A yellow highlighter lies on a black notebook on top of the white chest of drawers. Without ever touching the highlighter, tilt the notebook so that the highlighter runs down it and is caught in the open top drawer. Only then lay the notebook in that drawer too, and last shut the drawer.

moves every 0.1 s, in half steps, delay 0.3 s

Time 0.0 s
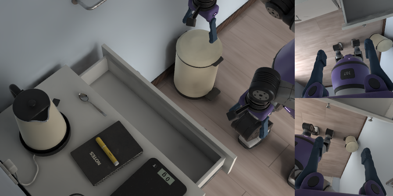C560 R537763468500600500430500571100e550732544 L571780393500600500429500571100e645738365

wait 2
R500502492497502500500
R500506480494506497500
R499510470490510496500
R499512459486514494500e487508487
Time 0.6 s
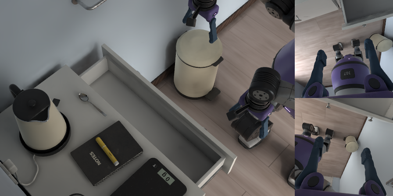C560 R537763468500600500430500571100e550732544 L571780393500600500429500571100e645738365

R500514446483520491500e483512483
R502518436480524489500e483510480
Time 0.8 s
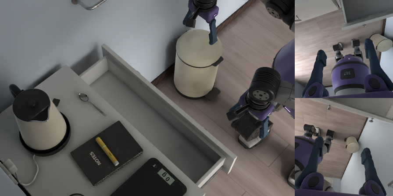C560 R537764466501600498431502573100e550731543 L571780393500600500429500571100e645738365

R502518425476526484500e483512477
R502518417473530481500e479518476
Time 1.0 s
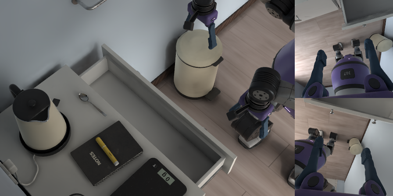C560 R537765462503600493435507576100e549732542 L571780393500600500429500571100e645737365

R504518410471536476500e476522473
R504518401471542470500e475526471
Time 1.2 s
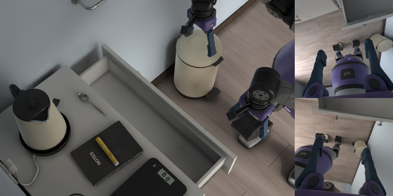C560 R537767455506599486443515581100e547733539 L571780393500600500429500571100e645737365

R502516397471544464500e475530469
R500514394468546459500e475536469
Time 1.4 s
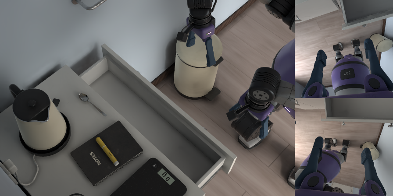C560 R538769446511596475454527585100e545735536 L571780393500600500429500571100e645738365

R497510394468550453500e475542471
R492506395468554447500e475548471
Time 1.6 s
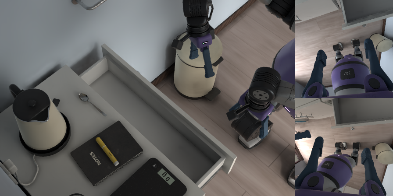C560 R538771435516592463471540587100e542737532 L571780393500600500429500571100e645737365

R484504398468556442500e478550474
R475504404469556435500e479554473
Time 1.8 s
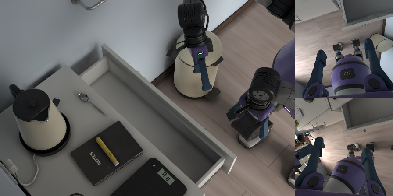C560 R538773423522584450493552585100e539741528 L571780393500600500429500571100e645738365

R465504413471556430500e480560474
R455508423471556428500e485562481
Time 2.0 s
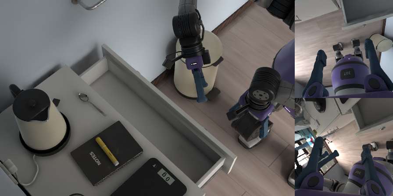C560 R537774411526573436521560577100e536745525 L571780393500600500429500571100e645738365

R444510434471556425500e487564482
R434514447471554425500e490568484
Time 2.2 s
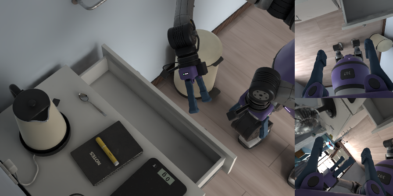C560 R535774401527558423551559563100e534751521 L571780393500600500429500571100e645738365

R427522460472552426500e493568487
R418530474472550426500e497566489
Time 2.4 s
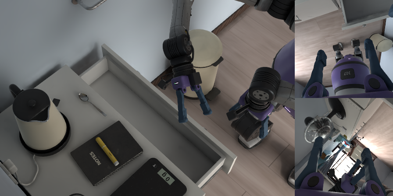C560 R530775392524543413577547544100e532757519 L571780393500600500429500571100e645738365

R415538488471550428500e500564492
R414546501472548432500e503564494
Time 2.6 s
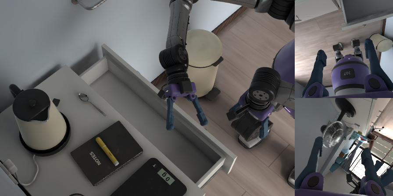C560 R523777386515528405594526523100e531765517 L571780393500600500429500571100e645738365

R416550512474546436500e506560497
R419554520474542442500e508556503
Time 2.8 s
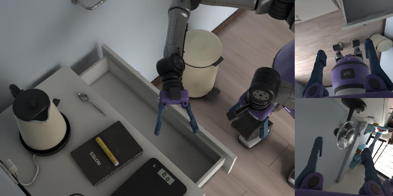C560 R515780383503516401600499503100e531772515 L571780393500600500429500571100e645738365

R425556529475540449500e508550503
R435556533478536455500e510544504
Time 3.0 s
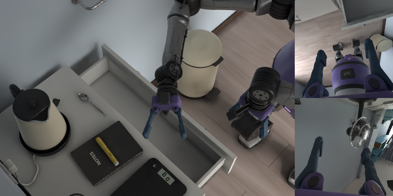C560 R505784382488506401595473487100e531778515 L571780393500600500429499571100e645737365

R443552533481532460500e510538504
R452548534482528467500e508532503
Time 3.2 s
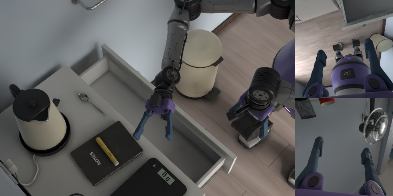C560 R496791385473501404583450476100e532784515 L571780393500600500429500571100e645737365

R462542529485524476500e508526506
R471532525487518482500e507520504
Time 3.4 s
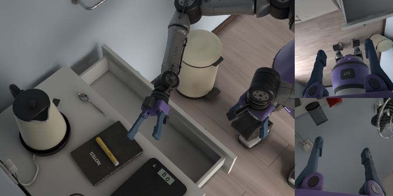C560 R489797388460499408569434470100e533789516 L571780393500600500429500571100e645738365

R480524520492514486500
R489514511496508493500
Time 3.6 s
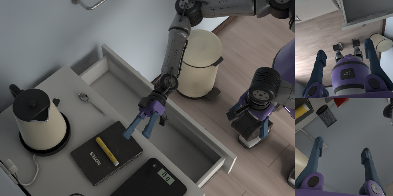C560 R483802392450499413556424469100e534793516 L571780393500600500429500571100e645738365

R496506504
hold
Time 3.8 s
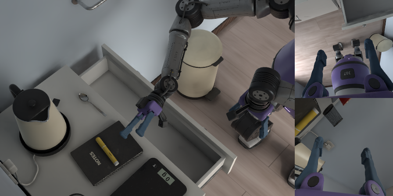C560 R480806395444499417548418469100e535796517 L571780393500600500429500571100e645738365

hold
hold
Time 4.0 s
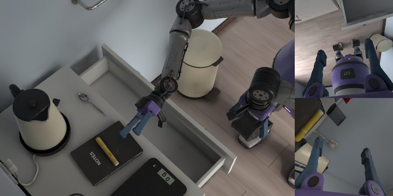C560 R479808396441499419545416469100e535796517 L571780393500600500429500571100e645738365

R497504500500506492460
R493510501502510482460
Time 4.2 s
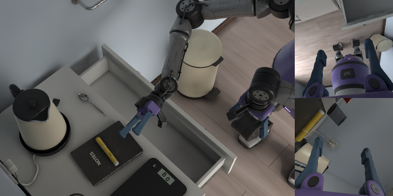C560 R478808397441499419545416469100e535797517 L571780393500600500429500571100e645738365

R490514504502514476460
R489518506502518473460
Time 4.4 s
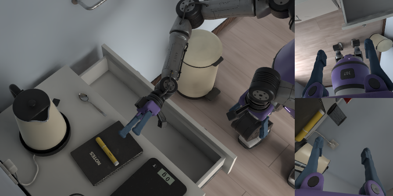C560 R478808397441499419544416469100e535797517 L571780393500600500429500571100e645738365

R489522506502518470460
R487522504503518469460
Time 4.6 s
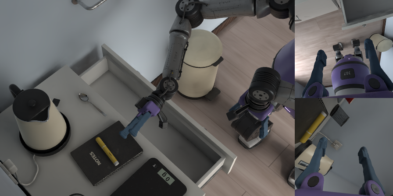C560 R477809397437505422535413466070e534795516 L571780393500600500429500571100e645738365

R486520506503520469478
R489520506503520469500
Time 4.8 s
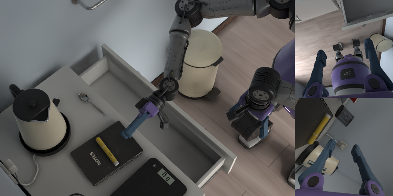C560 R476812398433512427523410464034e534792515 L571780393500600500429500571100e645738365

R489522506503520469500
R489522506502520467500
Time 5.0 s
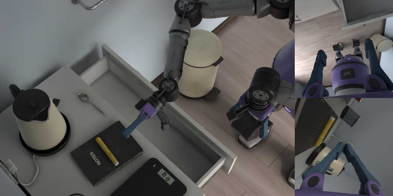C560 R475814398430521432510408462000e533790513 L571780393500600500429500571100e645738365

R489520506502518467500
R490520507503518469500
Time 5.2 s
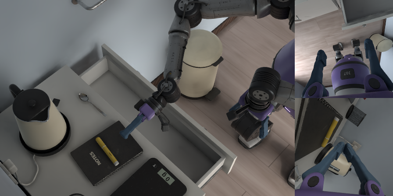C560 R473816399428530437496408461000e532788511 L571780393500600500429500571100e645738365

R491520506502520470500
R489522506502520470500
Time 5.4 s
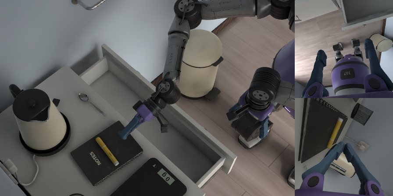C560 R472819399428539443481410462000e532787508 L571780393500600500429500571100e645738365

R487528501502516473500
R484536498503512477500
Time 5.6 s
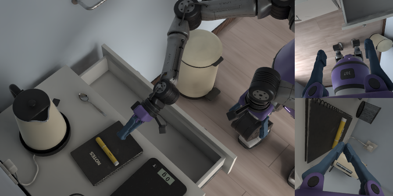C560 R471821400429548448468413463000e532786506 L571780393500600500429500571100e645738365

R487540496502508487500
R490534496
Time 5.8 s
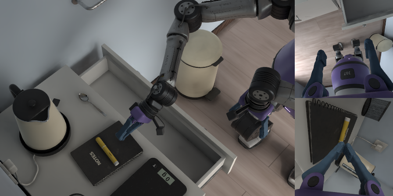C560 R470823401431556454456417465000e532785503 L571780393500600500429500571100e645738365

R496528499500500500500e501504493
R500522500
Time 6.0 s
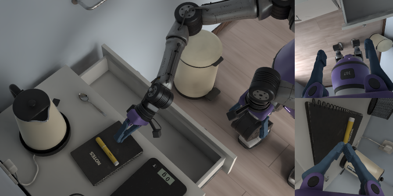C560 R468828400434561457449421466000e532786500 L571780393500600500429500571100e645738365

R500512500
hold
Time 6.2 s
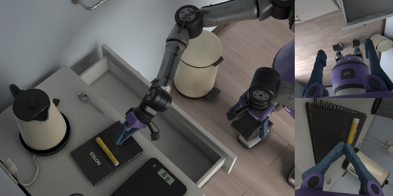C560 R467832400434562457448421467000e532787498 L571780393500600500429500571100e645738365

hold
R511506509
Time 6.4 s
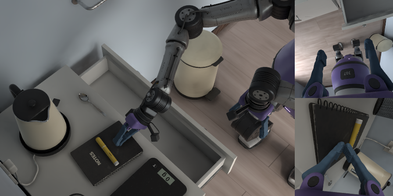C560 R467833400434561457449421467000e532787497 L571780393500600500429500571100e645738365

R524506519
R535506530
R542506537
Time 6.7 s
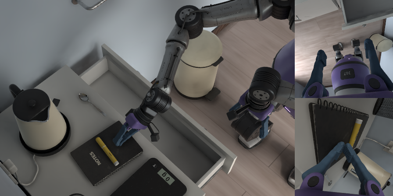C560 R467833400434561457449421467000e532787497 L571780393500600500429500571100e645738365

R548506543
R548506543
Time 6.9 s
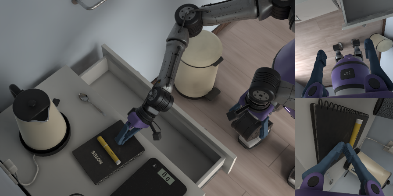C560 R470833402434561457449421467000e532787500 L571780393500600500429499571100e645738365

R541506536
R531504526500500500500
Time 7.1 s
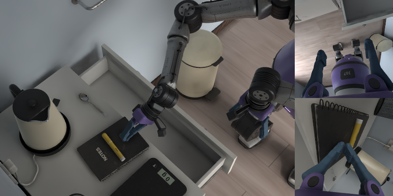C560 R474833405434561457449421467000e532788506 L571780393500600500429499571100e645738365

R520492517496500507500
R515480513490500515500
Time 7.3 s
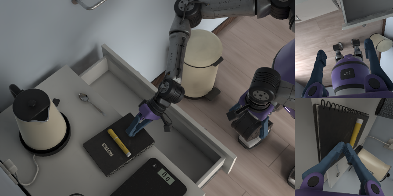C560 R480833410433561457449421467000e532788511 L571780393500600500429499571100e645738365

R532478527487500521500
R555488544486502522512
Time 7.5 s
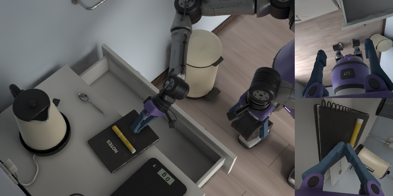C560 R483833413433561457449420467000e532788515 L571780393500600500429499571100e645738365

R565500552484502524500e516512557
R562512549484500524540e517512548
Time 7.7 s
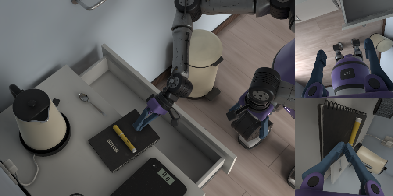C560 R485831414430555455454417470000e533788518 L571780393500600500429500571100e645738365

R542528529484500524533
R518538507486500522500
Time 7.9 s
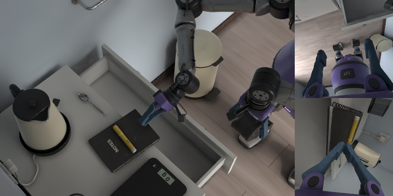C560 R491830419425547453461412475000e535790524 L571780393500600500429500571100e645738365

R506528497491500514500
hold
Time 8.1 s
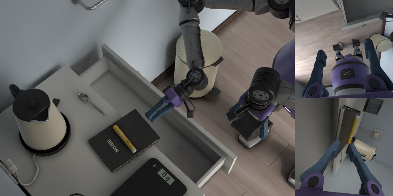C560 R498831424421537450469407480034e536791530 L571780393500600500429499571100e645738365

R501500501499500501500
hold
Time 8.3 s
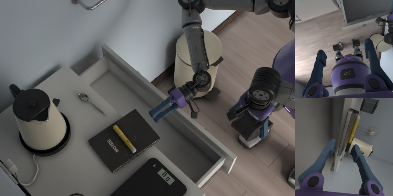C560 R500835425419527448477404485042e538795530 L571780393500600500429499571100e645738365

hold
R472502477
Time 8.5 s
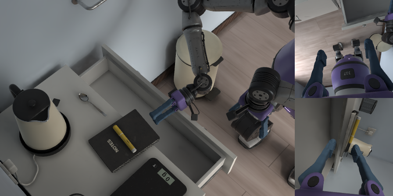C560 R500836425418524448479403487042e538796529 L571780393500600500429500571100e645738365

R445504458
R445506458
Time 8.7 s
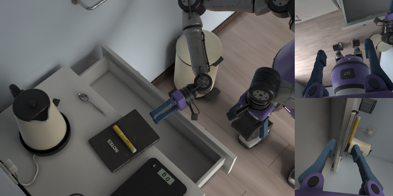C560 R500836425418524448480403487042e538796530 L571780393500600500429500571100e645738365

R459504470500500500460
R475502483500500500460
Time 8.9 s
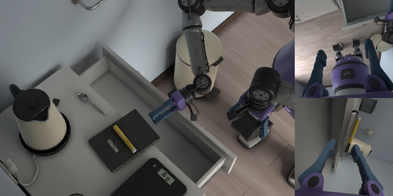C560 R498836424418524448480403487042e538797528 L571780393500600500429500571100e645738365

R489500491500498500460
R494500497500500500468
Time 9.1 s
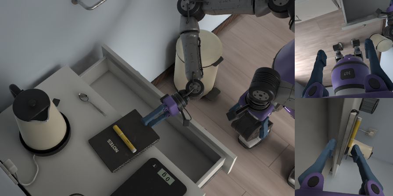C560 R491837419418524448480403487042e537798524 L571780393500600500429500571100e645738365

hold
hold
